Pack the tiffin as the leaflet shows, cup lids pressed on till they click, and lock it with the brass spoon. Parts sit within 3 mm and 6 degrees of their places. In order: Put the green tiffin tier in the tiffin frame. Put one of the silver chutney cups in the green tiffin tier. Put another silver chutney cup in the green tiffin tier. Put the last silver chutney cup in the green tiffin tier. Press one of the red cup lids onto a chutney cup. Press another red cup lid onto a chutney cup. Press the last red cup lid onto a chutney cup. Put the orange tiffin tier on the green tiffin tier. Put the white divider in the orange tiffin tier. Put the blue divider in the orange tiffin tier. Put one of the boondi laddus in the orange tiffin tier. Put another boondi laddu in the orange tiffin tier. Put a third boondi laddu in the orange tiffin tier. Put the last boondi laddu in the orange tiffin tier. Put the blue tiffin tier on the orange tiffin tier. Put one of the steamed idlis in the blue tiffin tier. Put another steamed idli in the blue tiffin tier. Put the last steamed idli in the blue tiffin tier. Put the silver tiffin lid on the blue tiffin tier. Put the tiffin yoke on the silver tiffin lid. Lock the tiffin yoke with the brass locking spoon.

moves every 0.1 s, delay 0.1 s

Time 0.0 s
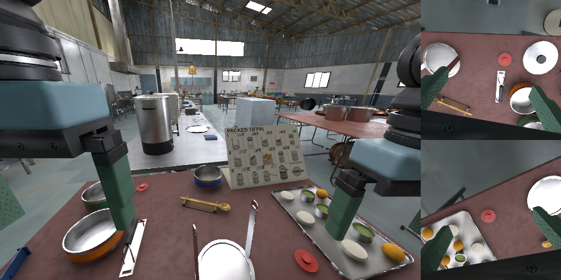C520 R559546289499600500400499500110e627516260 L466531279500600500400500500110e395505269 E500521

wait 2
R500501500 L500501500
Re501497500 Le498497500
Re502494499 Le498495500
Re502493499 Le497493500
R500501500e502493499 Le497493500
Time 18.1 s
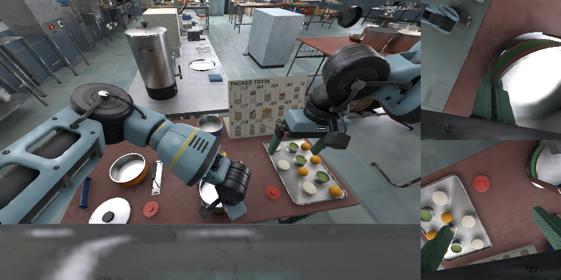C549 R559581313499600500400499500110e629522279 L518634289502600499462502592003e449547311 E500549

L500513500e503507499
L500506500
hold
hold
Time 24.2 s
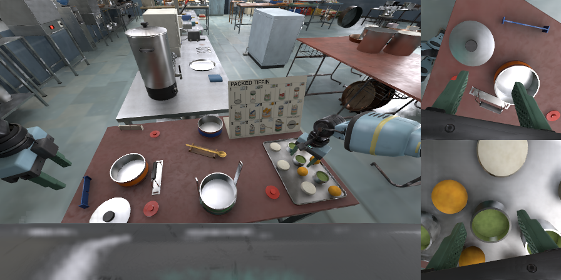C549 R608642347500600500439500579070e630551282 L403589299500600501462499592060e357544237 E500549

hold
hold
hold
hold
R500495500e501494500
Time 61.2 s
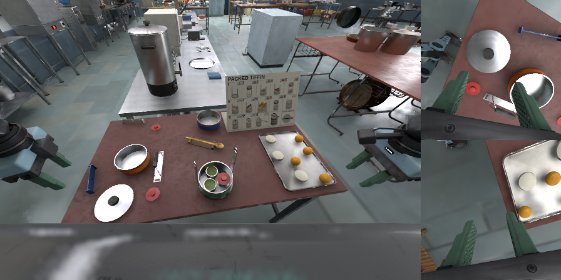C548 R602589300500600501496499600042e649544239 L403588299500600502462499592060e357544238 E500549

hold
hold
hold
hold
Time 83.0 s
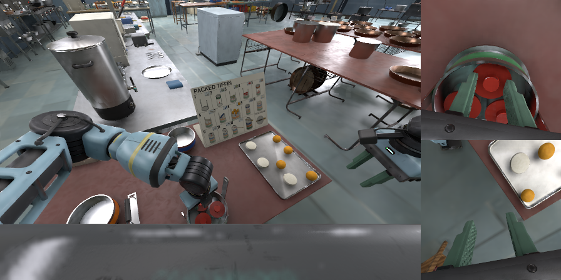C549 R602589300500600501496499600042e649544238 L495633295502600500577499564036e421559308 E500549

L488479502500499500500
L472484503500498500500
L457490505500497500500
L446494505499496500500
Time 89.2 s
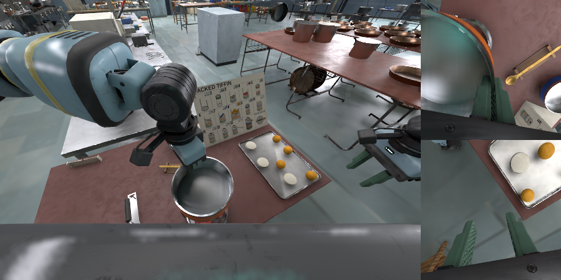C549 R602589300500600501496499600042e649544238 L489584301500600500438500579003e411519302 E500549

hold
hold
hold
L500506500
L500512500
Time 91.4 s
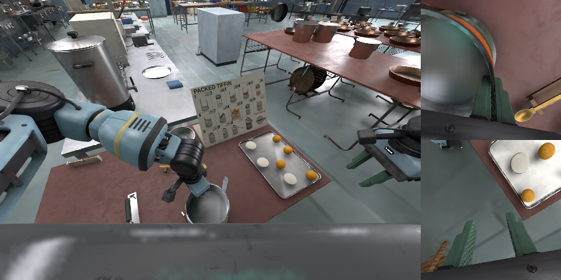C549 R602589300500600501496499600042e649544238 L490626301501600500436501577003e417544309 E500549

hold
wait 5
L500500500500500500523
hold
hold
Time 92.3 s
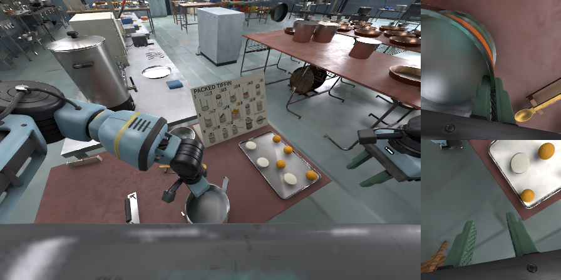C549 R602589300500600501496499600042e649544238 L490626301501600500436501577010e417544309 E500549

hold
L500498500
L500492500
L500484500
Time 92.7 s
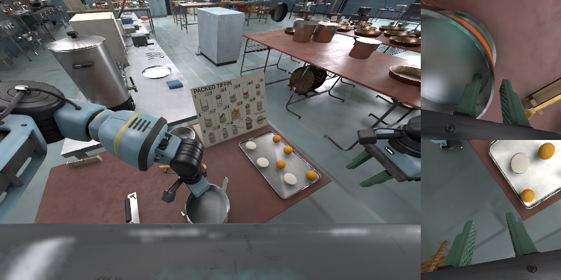C549 R602589300500600501496499600042e649544238 L490626301501600500436501577026e417544309 E500549

L499476500500501500500
L494473501500502500500
L482482506500504500500
L469493511500507500500
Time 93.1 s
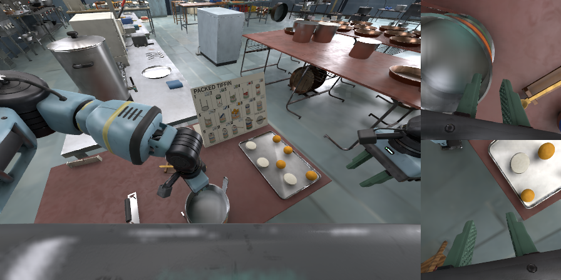C549 R602589300500600501496499600042e649544238 L489616301501600500437501578026e414538308 E500549

L455499516500507500500e457496481
L444501519500506500500e449496473
L440503520500505500500e449500468
L438505520500505501500e453503466
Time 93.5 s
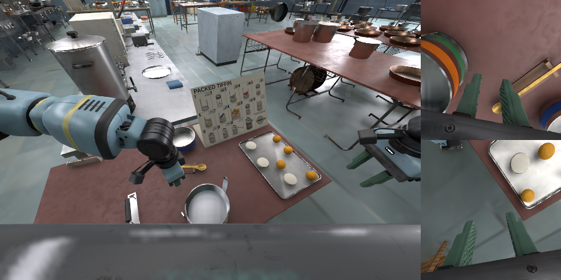C549 R602589300500600501496499600042e649544238 L470614308502600500445501584026e396536299 E500549

L438506521500505501500e457504464
L439505521500505500500e464505464
L438505521500505501500e470504466
L438507520500504501500e475506469
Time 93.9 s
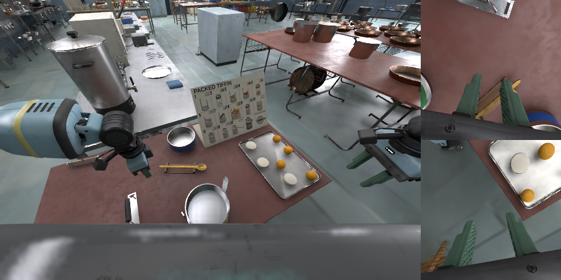C549 R602589300500600501496499600042e649544238 L443617318502600500452501588026e377538283 E500549

L438507520500504501500e479506472
L438506520500505501500e484505476
L439506520500505500500e488505480
L439507520501504500500e491505484
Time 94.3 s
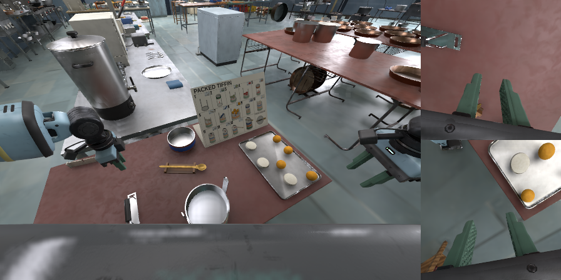C549 R602589300500600501496499600042e649544238 L419619325501600500457500590026e368540270 E500549

L438508520501504501500e495505491
L438508520500505501500e498505497
L438508520500506501500e501505502
L440508519500506501500e504506507
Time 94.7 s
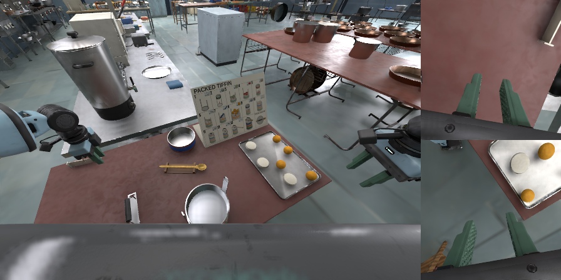C549 R602589300500600501496499600042e649544238 L388623336502600500464500593026e365542266 E500549

L445506518501505500500e506506511
L453507515501505500500e507507513
L467505511500505501500
L481503507500505501500
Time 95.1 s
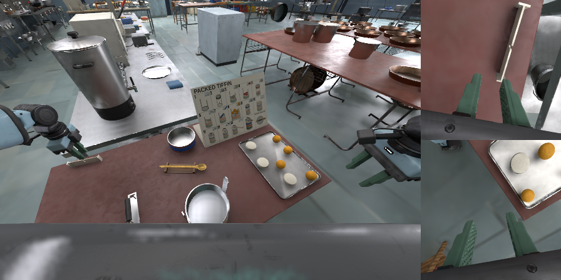C549 R602590300500600501496499600042e649544238 L364627343502600501471500596026e368546270 E500549

L492501503
L498500501
L500500501
hold
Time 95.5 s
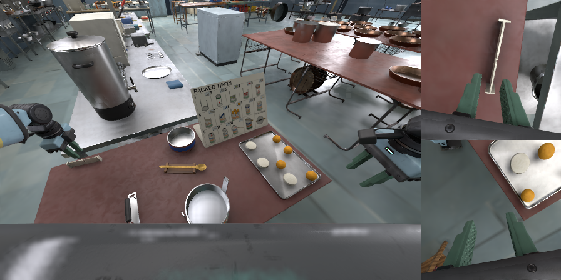C549 R602589300500600501496499600042e649544238 L359627345501600500476500597026e369547272 E500549

L500502501
L500509502500498500500
L500518503500497500500
L500526503500497500500
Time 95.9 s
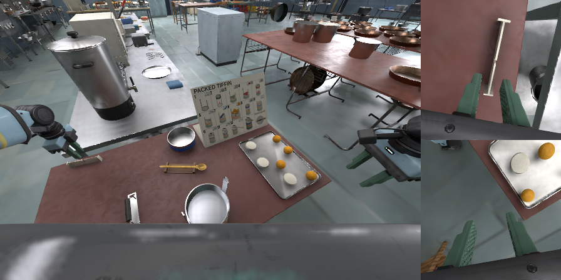C549 R602589300500600501496499600042e649544238 L358630346501600500474500597026e369548273 E500549

L501529503500497500500
L501524502
L500516501501499500500
L500508500
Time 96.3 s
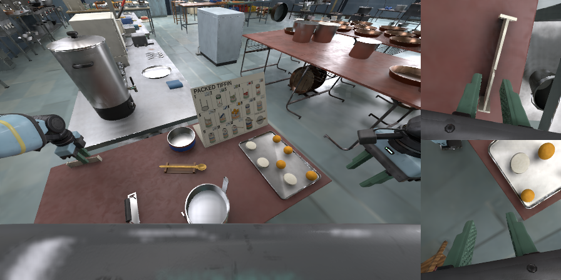C549 R602589300500600501496499600042e649544238 L359641347502600500470500596026e373554277 E500549

L500503500
hold
hold
L500500500500500500474
hold
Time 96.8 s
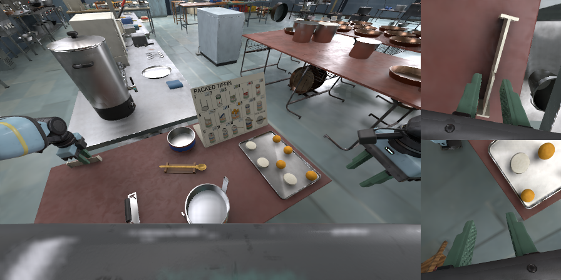C549 R602589300500600501496499600042e649544238 L359643347502600501470500595026e373555278 E500549

hold
hold
L500498500
L500491500
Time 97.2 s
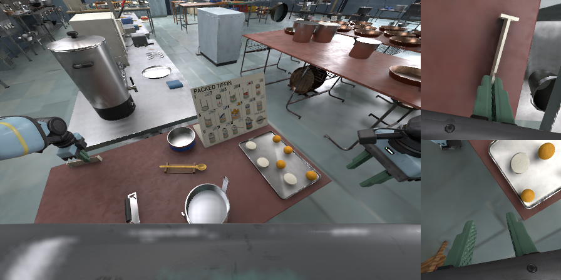C549 R602589300500600501496499600042e649544238 L359643347502600501470500595002e373555278 E500549

L501483500
L504478498500499500500e494484494
L511476496500498500500
L525477491499496500500
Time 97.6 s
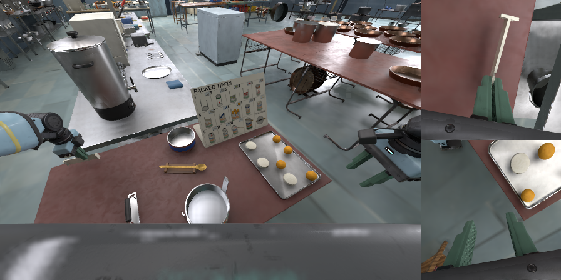C549 R602589300500600501496499600042e649544238 L360636346501600501470499595002e371551276 E500549

L538481485499495500500
L548481482500495500500
L553481480500496500500
L555481480499496499500e495489490
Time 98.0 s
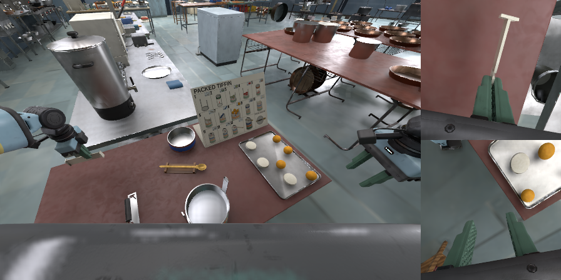C549 R602589300500600501496499600042e649544238 L375626341501600501463499593002e366545268 E500549

L556481480499496499500e498490495
L556482479499496499500e500492499
L556481479500496499500e502492503
L556483479499496500500e505492509
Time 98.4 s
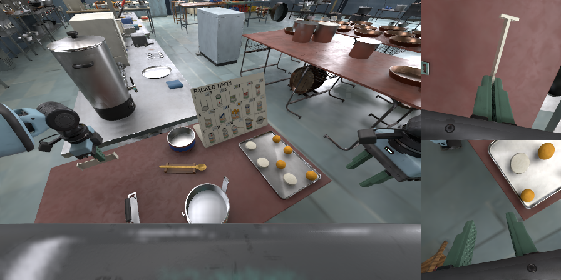C549 R602589300500600501496499600042e649544238 L399618332501600501458499591002e365541265 E500549

L556482480499496500500e508491514
L556481480500496499500e512489518
L556482479499497499500e514488521
L556481479499497499500e520487526
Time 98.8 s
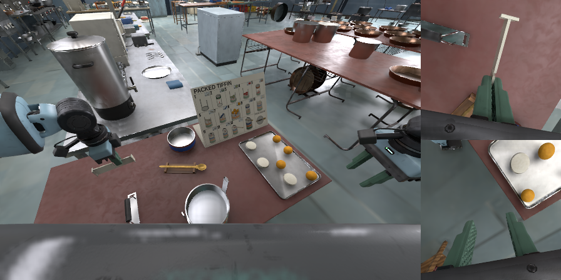C549 R602589300500600501496499600042e649544238 L423610322500600501452499588002e368536270 E500549

L556482479500497500500e524486529
L556481480500497500500e527483530
L555482479499496499500e533483531
L555481479499496499500
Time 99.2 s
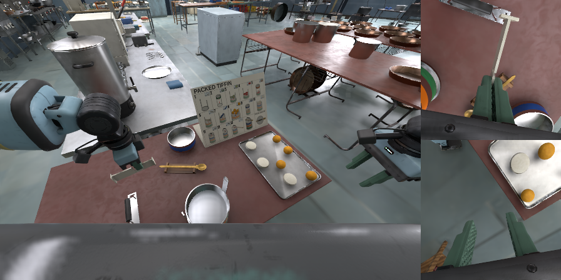C549 R602589300500600501496499600042e649544238 L448602312500600501449499586002e378530282 E500549

L556481479500497499500
L556482480500497500500
L556482480500496500500e551480525
L556482480500496499500e554479520
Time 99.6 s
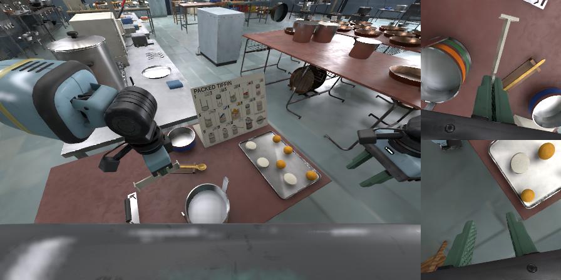C549 R602589300500600501496499600042e649544238 L469594304501600501445500583002e397522296 E500549

L554483480499496499500e553481515
L549486481499496499500
L541489485500497499500
L528500489500498500500
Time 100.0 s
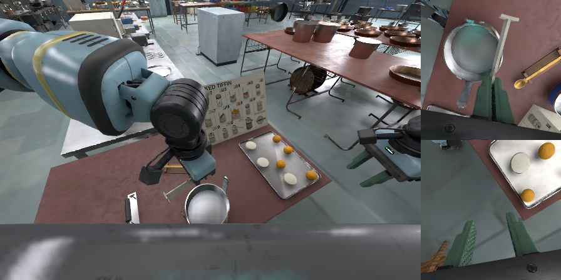C549 R602589300500600501496499600042e649544238 L495586294500600500439500579002e420514303 E500549

L517510494500498500500
L507524497
L502536500
L500543501500500499500e507521508
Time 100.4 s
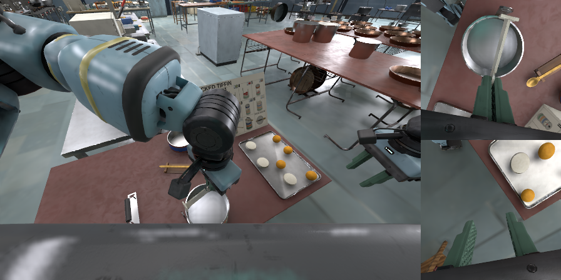C549 R602589300500600501496499600042e649544238 L504590290500600500437500577002e430515306 E500549

L500542500e508519507
L500532500
L500520500
L499508500
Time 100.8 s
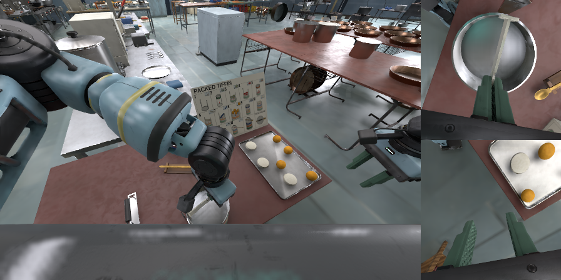C549 R602589300500600500496500600042e649544238 L504607290501600499437501577002e434524309 E500549

hold
L500500500
hold
L500502500
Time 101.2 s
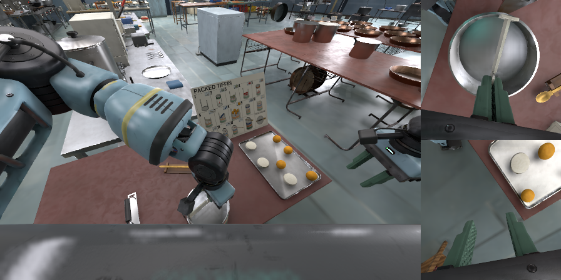C549 R602589300500600501496499600042e649544238 L504609290501600499436501577002e434525309 E500549

L500508500
L500513501
L500515501
L500516500
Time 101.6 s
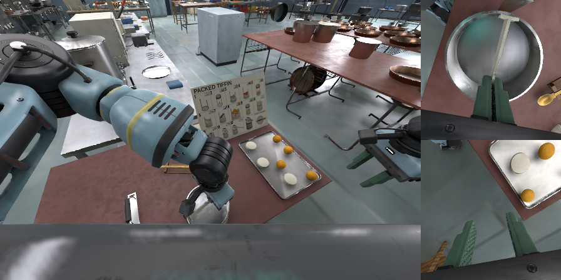C549 R602589300500600501496499600042e649544238 L504613290501600499436501577002e435527310 E500549

L500516500
L500515500
L500515500
L500515500e505507501
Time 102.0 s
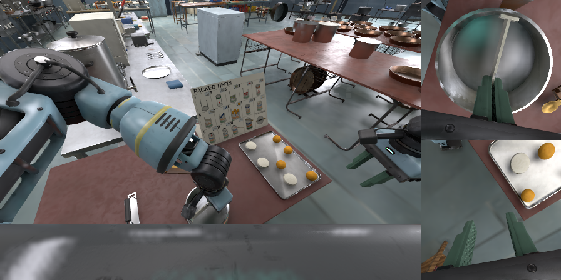C549 R602589300500600501496499600042e649544238 L504620290501600499436501577002e436532311 E500549

L500514500
L500510500
L500505500
L500502500
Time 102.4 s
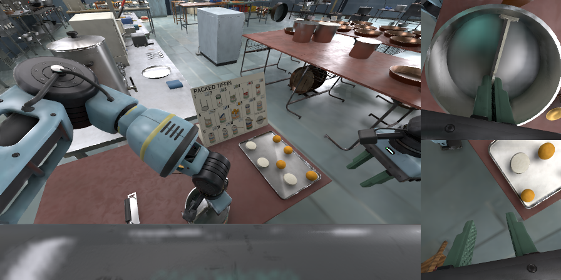C549 R602589300500600501496499600042e649544238 L504625290501600499436502577002e438535311 E500549

hold
hold
L500500500
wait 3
L500500500500500500524
hold
hold
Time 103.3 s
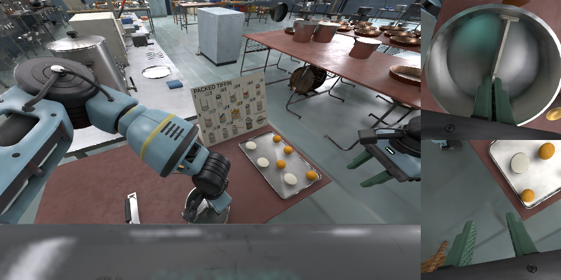C549 R602589300500600501496499600042e649544238 L504625290501600499436501577006e438535311 E500549

hold
L500499500
L500494500
L500486500
